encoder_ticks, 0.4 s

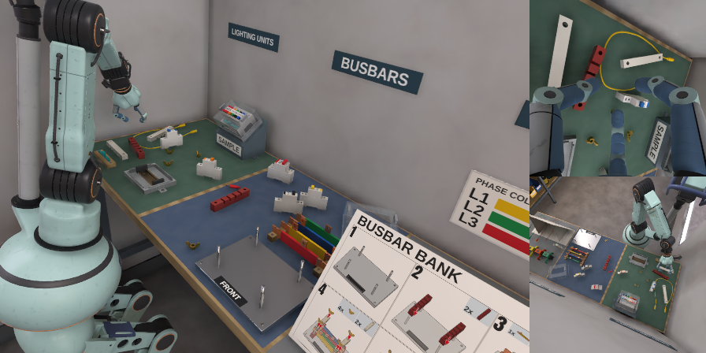R joints -54 -9 127 -27 25 82, 282 342 149, 37 40 -84, 92 -23 30, 49, tips 0 -33 147, 28 16 147, -28 16 147. Torso joints 152. Base. Camera -229 -891 654, 61 62 -50, 74 -66 9
1438,1942,3488,1737,2333,2979,49,0,-33,147,28,16,147,-28,16,147,152,0,0,2048

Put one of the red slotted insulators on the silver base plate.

1441,1974,3444,1790,2395,2925,50,0,-33,147,28,17,147,-29,17,146,152,0,0,2048
